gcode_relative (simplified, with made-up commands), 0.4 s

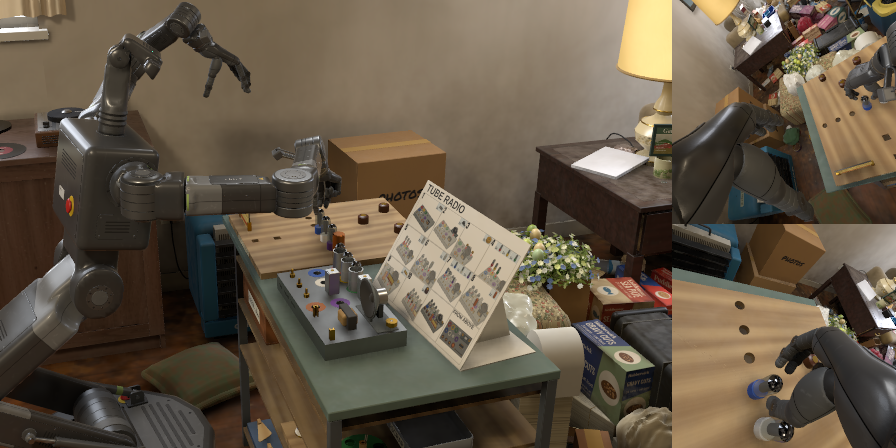R 621 9 98, 0 0 -100, 76 66 0, 36, tips 15 21 124, 24 72 125, 7 72 125, -10 41 66, -21 39 59. L 434 194 403, 0 0 -100, -100 0 0, 96, tips 15 12 123, 21 -106 124, 4 -106 125, -13 -107 122, -28 -104 102. Base. Camera -415 -1997 1006, 44 81 -39, 88 -47 1

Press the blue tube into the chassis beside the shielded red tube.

T1 G91 G1 X0.8 Y-0.1 Z-17.9 A0.0 B0.0 C0.5 S23.5
T1 M100 (thumb) 0.1 3.8 0.0
T1 M100 (index) 0.0 -5.3 0.0
T1 M100 (middle) 0.0 -5.4 0.0
